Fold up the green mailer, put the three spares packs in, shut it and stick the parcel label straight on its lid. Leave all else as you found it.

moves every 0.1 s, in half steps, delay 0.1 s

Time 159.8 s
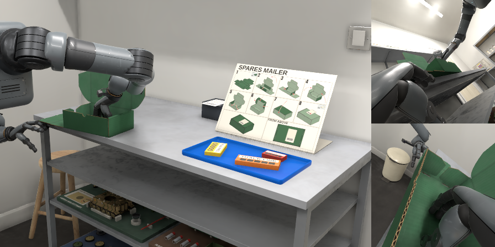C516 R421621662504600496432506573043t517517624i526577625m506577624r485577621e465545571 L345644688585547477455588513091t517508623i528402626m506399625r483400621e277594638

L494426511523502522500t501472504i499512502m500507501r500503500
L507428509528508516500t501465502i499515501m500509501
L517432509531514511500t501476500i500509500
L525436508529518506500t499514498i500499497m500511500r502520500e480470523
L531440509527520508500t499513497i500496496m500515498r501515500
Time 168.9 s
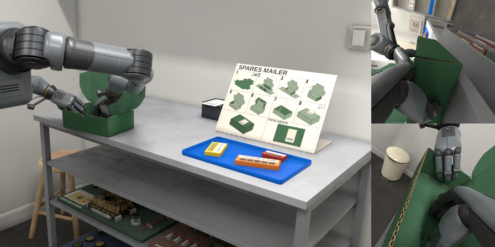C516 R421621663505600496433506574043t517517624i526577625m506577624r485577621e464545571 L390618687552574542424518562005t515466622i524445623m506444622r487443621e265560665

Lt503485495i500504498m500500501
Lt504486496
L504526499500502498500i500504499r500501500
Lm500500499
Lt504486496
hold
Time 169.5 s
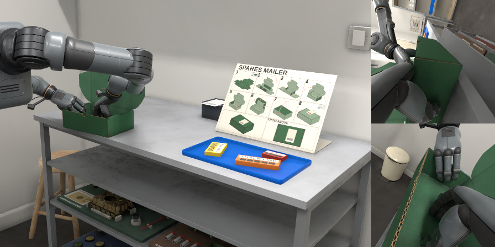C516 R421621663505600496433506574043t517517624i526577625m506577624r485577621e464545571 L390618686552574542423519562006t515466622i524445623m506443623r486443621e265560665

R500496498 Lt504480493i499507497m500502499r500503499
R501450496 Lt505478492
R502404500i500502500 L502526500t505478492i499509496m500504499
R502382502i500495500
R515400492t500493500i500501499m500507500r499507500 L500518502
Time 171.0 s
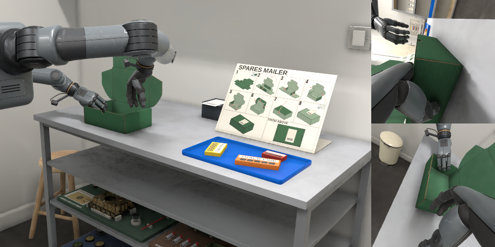C516 R461591636513598484451521585062t516507624i527586625m506586624r484586621e470523541 L411618703555575538428519567004t515464622i524444623m506442623r486441621e285563676

R538496473497510495500 L558500545500506498500
L558502547500504498500
L557502549500504498500
L557502549500504498500
L558500547502506498500
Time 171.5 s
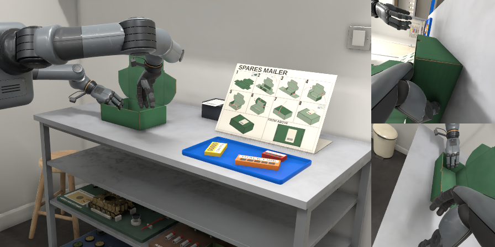C516 R468590631515597481457524587062t516507624i527586625m506586624r484586621e469521535 L427618716557575534432519571004t515464622i524444623m506442623r486441621e306568679

L560500545502506498500
L560502547502504498500t503480492
L545502537500502500500
L521502519
L503502507502500498500
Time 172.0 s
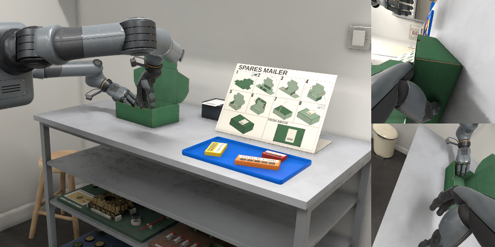C516 R468591631515597481457524587062t516507624i527586625m506586624r484586621e469521535 L441619726558575531436519574004t514464622i524444623m506442623r486441621e331565678

hold
hold
hold
hold
R500500502
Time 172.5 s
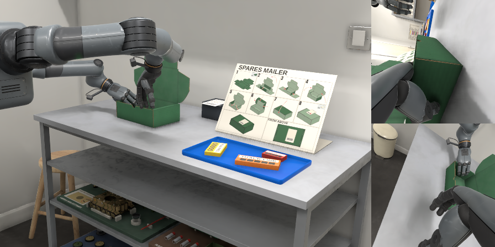C516 R468591631515597481457524587062t516507624i527586625m506586624r484586621e469521535 L441619726558575532436518574004t514464622i524444623m506442623r486441621e333565677

R500500502
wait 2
Lt502489497i499506498m500503499r500502499
Lt500499500i500501500m500501500r500501500
Lt500501500i500499500m500499500r500499500
Lt500501500i500498500m500498500r500498500
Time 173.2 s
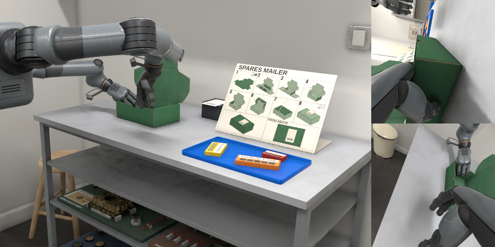C516 R468591631515597481457524587062t516507624i527586625m506586624r484586621e469521535 L441618726558575532436518574006t514465622i524443624m506442624r486441621e333565677

Lt500501500i500498500m500497500r500497500
Lt500502500i500497500m500497500r500497500
Lt501508500i501492500m500493500r499491500
Lt502509501m500493501r499493499
Lt502506501i501493501
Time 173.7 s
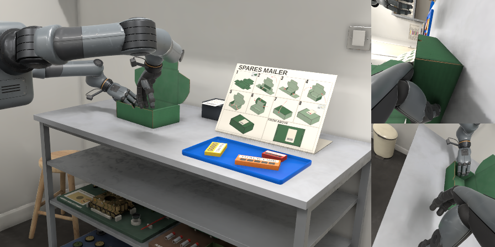C516 R468591631515597481457524587062t516507624i527586625m506586624r484586621e469521535 L441618726559574532436518574014t514468622i525439624m506438624r486436622e333565677

hold
Lm500499500
Lm500499500
hold
Lt501501500
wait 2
L498486500t500505500i500495500m500495500r500495500
L496450499t500510500i501489500m500490500r499490500e473482516
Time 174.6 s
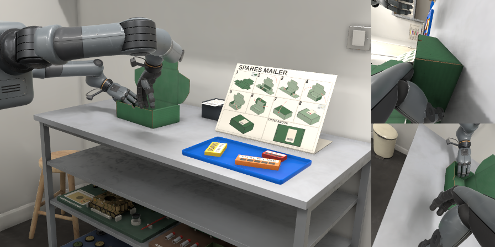C516 R468591631515597481457524587062t516507624i527586625m506586624r484586621e469521535 L441618726559574532436519574027t517475623i525432625m506432625r485431621e333565677

L494420499t500515500i501485500m500485500r499487501e464470525
L490410497t500514500i501486500m500486500r499487500
L476420498502502502500m500491500
L447440502507508505500
L425460501513514508500i500499500
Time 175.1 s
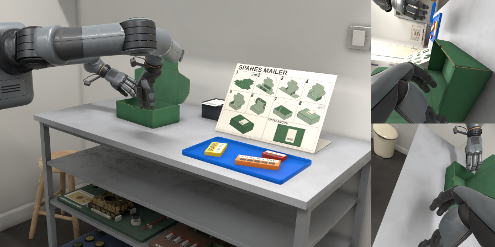C516 R468591631515597481457524587062t516507624i527586625m506586624r484586621e469521535 L439600726558574533436518575060t517491624i527415625m506415625r484415621e323559683

L418468494513516510500
L424474478512518512500
L434482456512520514500e437472505
L443490437510524514500
L447496425508528515500
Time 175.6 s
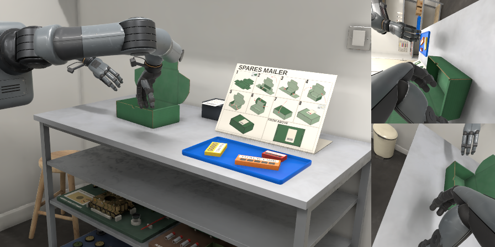C516 R468591631515597481457524587062t516507624i527586625m506586624r484586621e469521536 L419591722556576533447502585063t517493623i527414625m506414625r484414621e305553685

L449498420508528515500
L450498418510528516500
L450498418510528516500e458476494
L450498418508526515500e462472494
L460500433506522511500
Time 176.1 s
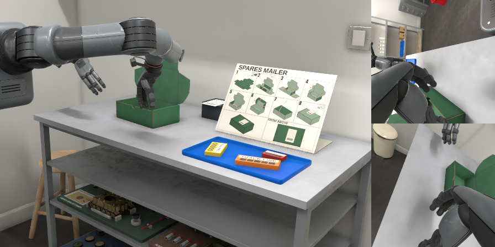C516 R468591631515597481457524587062t516507624i527586625m506586624r484586621e469521535 L405590700553580527470488595063t517493623i527414625m506414625r484414621e292547684

L481500467
L495500491500504502500
hold
hold
hold
